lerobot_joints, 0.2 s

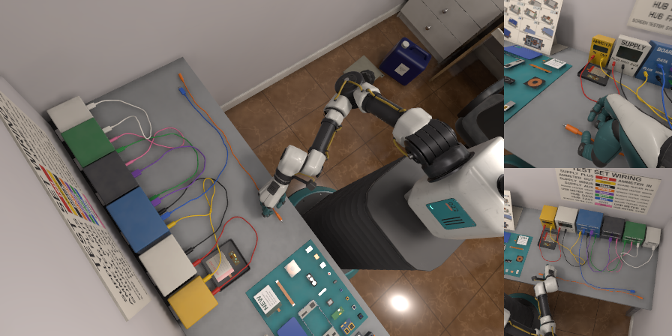R joints -28 53 126 47 -40 32, 346 -279 27, -2 42 -91, 100 5 0, 10, tips 17 29 106, 18 64 108, 7 44 74, -10 40 66, -21 39 60. Torso joints 334. Base. Camera 691 -297 1118, -32 -13 -94, -79 59 18
{"j1.pos": -28.4, "j2.pos": 52.9, "j3.pos": 126.2, "j4.pos": 47.3, "j5.pos": -40.2, "j6.pos": 32.0, "grip.pos": 10, "thumb_x.pos": 16.9, "thumb_y.pos": 29.2, "thumb_z.pos": 106.3, "index_x.pos": 17.8, "index_y.pos": 64.2, "index_z.pos": 108.1, "middle_x.pos": 6.6, "middle_y.pos": 43.9, "middle_z.pos": 73.6, "ring_x.pos": -9.7, "ring_y.pos": 40.0, "ring_z.pos": 65.9, "little_x.pos": -21.0, "little_y.pos": 38.8, "little_z.pos": 60.0, "t1.pos": 334.5, "forward.pos": 0.0, "left.pos": 0.0, "turn_left.pos": 0.0}

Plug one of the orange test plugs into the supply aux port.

{"j1.pos": -27.2, "j2.pos": 48.4, "j3.pos": 126.5, "j4.pos": 45.9, "j5.pos": -43.4, "j6.pos": 29.7, "grip.pos": 10, "thumb_x.pos": 17.0, "thumb_y.pos": 29.1, "thumb_z.pos": 106.3, "index_x.pos": 17.8, "index_y.pos": 63.8, "index_z.pos": 107.5, "middle_x.pos": 6.6, "middle_y.pos": 44.1, "middle_z.pos": 73.3, "ring_x.pos": -9.8, "ring_y.pos": 40.1, "ring_z.pos": 66.1, "little_x.pos": -20.7, "little_y.pos": 38.7, "little_z.pos": 59.9, "t1.pos": 334.5, "forward.pos": 0.0, "left.pos": 0.0, "turn_left.pos": 0.0}
